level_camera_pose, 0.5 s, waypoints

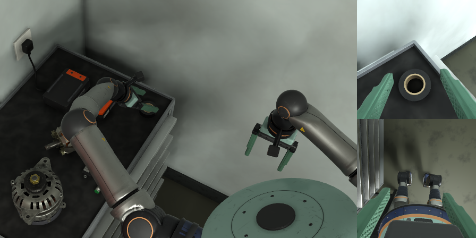R 357 1072 681, 0 100 0, 90 0 -44, 80. L 64 1347 1055, 58 71 40, 56 1 -83, 71. Camera 1418, 10 80 59, 99 -12 0
R589768420500600500590500456080 L516837514558571540556501417071

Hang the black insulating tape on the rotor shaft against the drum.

L517839516555571544562501422071
